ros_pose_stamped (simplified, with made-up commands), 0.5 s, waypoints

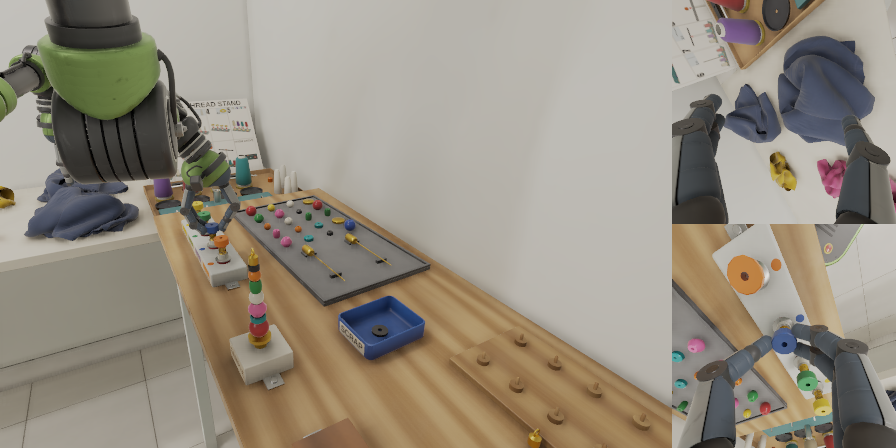R 439 -4 79, 0 2 -100, -54 84 1, 19, tips 0 -20 144, 12 17 146, -12 16 145. L 521 467 148, 49 27 -83, -80 -25 -55, 126, tips 0 75 145, 12 -74 147, -12 -74 147. Base. Camera -157 -542 419, 84 37 -40, 41 -91 1
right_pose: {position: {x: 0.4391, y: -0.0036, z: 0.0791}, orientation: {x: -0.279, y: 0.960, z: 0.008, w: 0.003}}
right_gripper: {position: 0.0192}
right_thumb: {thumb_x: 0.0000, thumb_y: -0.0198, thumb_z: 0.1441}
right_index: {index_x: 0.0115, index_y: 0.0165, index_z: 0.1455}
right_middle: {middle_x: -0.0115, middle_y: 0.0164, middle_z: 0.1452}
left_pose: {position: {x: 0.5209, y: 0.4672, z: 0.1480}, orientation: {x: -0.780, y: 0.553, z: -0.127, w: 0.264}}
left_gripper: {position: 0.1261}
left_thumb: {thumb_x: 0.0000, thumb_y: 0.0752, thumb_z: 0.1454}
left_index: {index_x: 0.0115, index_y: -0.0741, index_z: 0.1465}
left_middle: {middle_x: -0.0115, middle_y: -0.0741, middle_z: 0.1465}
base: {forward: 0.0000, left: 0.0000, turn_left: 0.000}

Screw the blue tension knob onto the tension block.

right_pose: {position: {x: 0.4372, y: -0.0045, z: 0.0794}, orientation: {x: -0.145, y: 0.989, z: 0.001, w: -0.003}}
right_gripper: {position: 0.0042}
right_thumb: {thumb_x: 0.0000, thumb_y: -0.0121, thumb_z: 0.1419}
right_index: {index_x: 0.0115, index_y: 0.0124, index_z: 0.1443}
right_middle: {middle_x: -0.0115, middle_y: 0.0123, middle_z: 0.1436}
left_pose: {position: {x: 0.5206, y: 0.4672, z: 0.1482}, orientation: {x: -0.780, y: 0.553, z: -0.127, w: 0.264}}
base: {forward: -0.0002, left: 0.0000, turn_left: 0.000}
